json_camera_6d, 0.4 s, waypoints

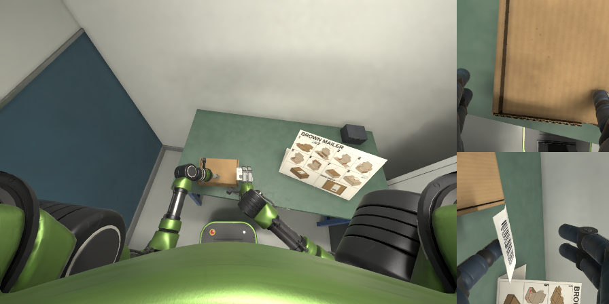R 78 107 781, 1 -56 83, 5 -83 -56, 56, tips 0 -38 146, 12 35 146, -12 36 146. L -131 133 939, -8 16 98, 99 10 7, 126, tips 0 75 145, 12 -74 147, -12 -74 147. Base. Head 0 62. Camera 981, 0 -47 -88
{"right": {"position": [0.078, 0.107, 0.781], "rotation": [-0.999, -0.047, -0.019, 0.050, -0.828, -0.559], "gripper": 0.056, "thumb": [0.000, -0.038, 0.146], "index": [0.012, 0.035, 0.146], "middle": [-0.012, 0.036, 0.146]}, "left": {"position": [-0.131, 0.133, 0.939], "rotation": [0.084, -0.982, 0.170, 0.993, 0.096, 0.066], "gripper": 0.126, "thumb": [0.000, 0.075, 0.145], "index": [0.012, -0.074, 0.147], "middle": [-0.012, -0.074, 0.147]}, "base": [0.000, 0.000, 0.000], "head": [0.000, 1.082]}

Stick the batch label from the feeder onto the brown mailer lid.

{"right": {"position": [0.078, 0.107, 0.781], "rotation": [-0.999, -0.047, -0.019, 0.049, -0.829, -0.558], "gripper": 0.057, "thumb": [0.000, -0.038, 0.146], "index": [0.012, 0.036, 0.146], "middle": [-0.012, 0.036, 0.146]}, "left": {"position": [-0.132, 0.137, 0.942], "rotation": [0.085, -0.981, 0.175, 0.993, 0.098, 0.068], "gripper": 0.126, "thumb": [0.000, 0.075, 0.146], "index": [0.012, -0.073, 0.147], "middle": [-0.012, -0.074, 0.147]}, "base": [0.000, 0.000, 0.000], "head": [0.000, 1.082]}
